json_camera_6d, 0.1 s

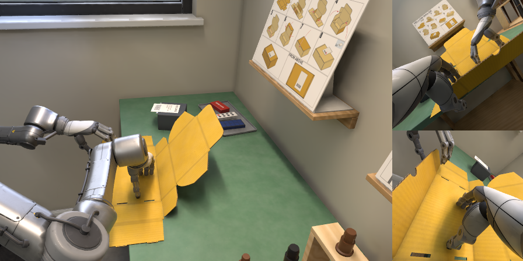R -181 167 1041, -3 85 53, 8 -52 85, 90, tips 10 -3 134, 25 104 136, 6 103 136, -11 105 131. L -328 69 1145, 51 73 46, -86 46 23, 57, tips 13 -14 134, 25 -87 135, 7 -87 135, -11 -88 131. Base. Camera 1495, 3 -86 -51
{"right": {"position": [-0.181, 0.167, 1.041], "rotation": [-0.996, -0.065, 0.053, 0.079, -0.523, 0.848], "gripper": 0.090, "thumb": [0.010, -0.003, 0.134], "index": [0.025, 0.104, 0.136], "middle": [0.006, 0.103, 0.136], "ring": [-0.011, 0.105, 0.131]}, "left": {"position": [-0.328, 0.069, 1.145], "rotation": [0.044, 0.511, -0.859, -0.859, 0.458, 0.228], "gripper": 0.057, "thumb": [0.013, -0.014, 0.134], "index": [0.025, -0.087, 0.135], "middle": [0.007, -0.087, 0.135], "ring": [-0.011, -0.088, 0.131]}, "base": [0.000, 0.000, 0.000]}

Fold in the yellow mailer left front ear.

{"right": {"position": [-0.180, 0.176, 1.045], "rotation": [-0.996, -0.072, 0.053, 0.082, -0.515, 0.853], "gripper": 0.088, "thumb": [0.011, 0.002, 0.135], "index": [0.025, 0.104, 0.136], "middle": [0.005, 0.108, 0.137], "ring": [-0.011, 0.105, 0.131]}, "left": {"position": [-0.332, 0.061, 1.162], "rotation": [0.051, 0.510, -0.859, -0.841, 0.486, 0.238], "gripper": 0.057, "thumb": [0.012, -0.014, 0.134], "index": [0.025, -0.087, 0.135], "middle": [0.007, -0.087, 0.135], "ring": [-0.011, -0.087, 0.131]}, "base": [0.000, 0.000, 0.000]}
